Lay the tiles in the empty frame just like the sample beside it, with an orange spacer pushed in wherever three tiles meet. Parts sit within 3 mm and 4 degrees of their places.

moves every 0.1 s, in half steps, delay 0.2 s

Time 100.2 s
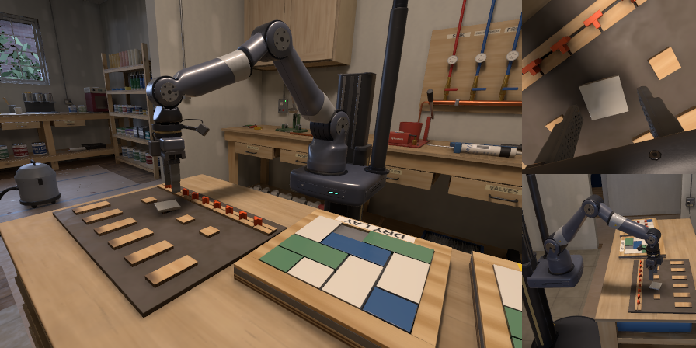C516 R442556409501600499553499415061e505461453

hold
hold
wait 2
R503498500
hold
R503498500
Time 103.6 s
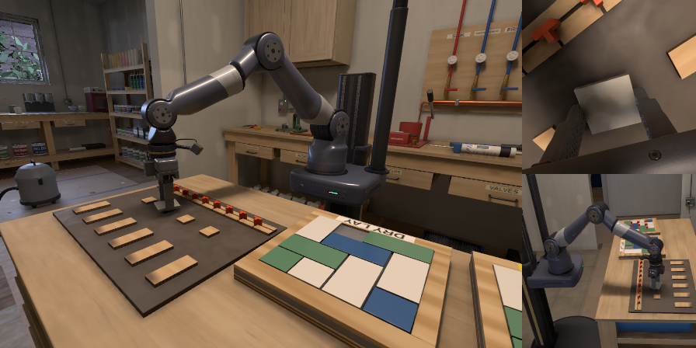C516 R439567409501600500552499414054e500467450

R547424486500508500500
R578424475500518500500
R603446469500528500500
R617472463499536499500
R623488461499542499500
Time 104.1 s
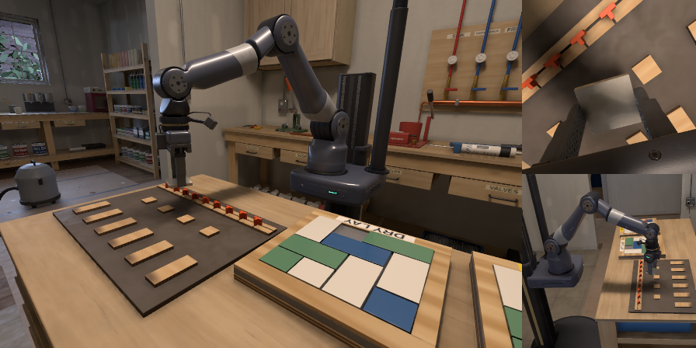C516 R451549405500600499543500410054e510456452

R627494459499544499500
R624498459499544499500
R623500461497544500500
R625500461497546500500
R621498462499544499500
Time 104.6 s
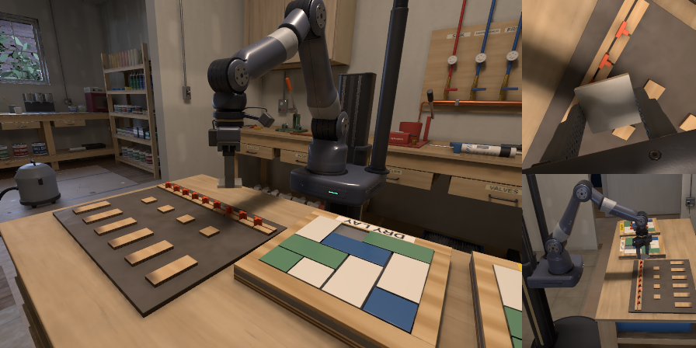C516 R485547393500600499504499400054e529445452

R624498459499546499500
R624500459499546499500
R623504461497546500500
R620512463497544500500
R613520465497538500500
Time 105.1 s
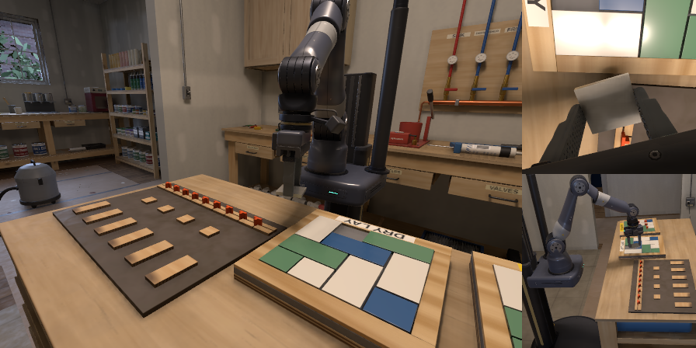C516 R520547382499600498462498407054e544441449

R601526467499530499500
R573526475499520499500
R547522486499510499500
R520512495
R506502500
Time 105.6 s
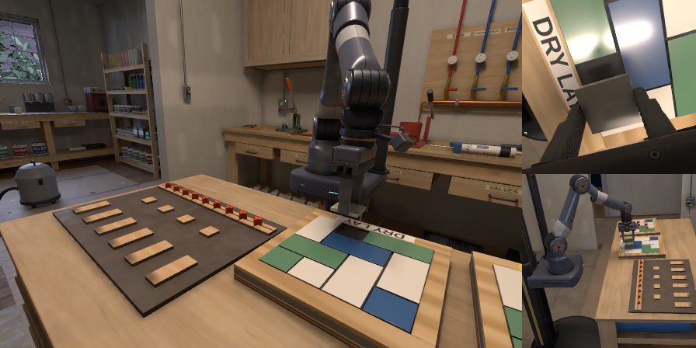C516 R546553374498600497438496422054e556443443

hold
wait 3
R497498503
hold
R497498503
hold
